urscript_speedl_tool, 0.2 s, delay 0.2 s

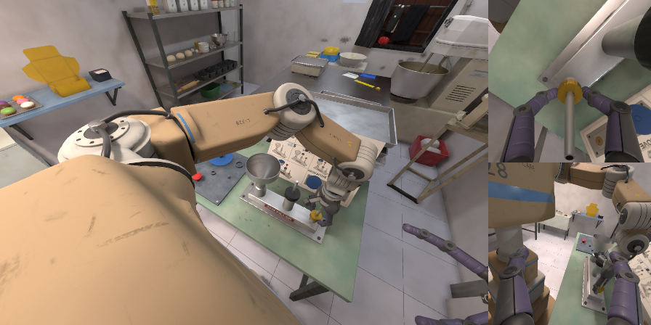R 307 342 58, -91 14 39, 36 -17 92, 126, tips 0 -74 146, 0 74 147. L 265 574 272, 0 100 0, -24 0 97, 32, tips 0 25 145, 0 -23 146. Base. Head 54 47. Camera 1438, 0 73 69, 100 0 0

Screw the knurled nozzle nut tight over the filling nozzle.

speedl(in_tool([0.000, 0.000, 0.000, 0.00, 0.00, 0.00]), a=5) # right
rq_move(0) # right
set_thumb([0.000, 0.000, 0.000]) # right
set_index([0.000, 0.000, 0.000]) # right
speedl(in_tool([-0.004, 0.001, 0.000, 0.00, 0.02, 2.20]), a=5) # left
rq_move(221) # left
set_thumb([0.000, 0.000, 0.000]) # left
set_index([0.000, 0.000, 0.000]) # left
set_base([0.000, 0.000, 0.00])
set_head([0.00, 0.00])
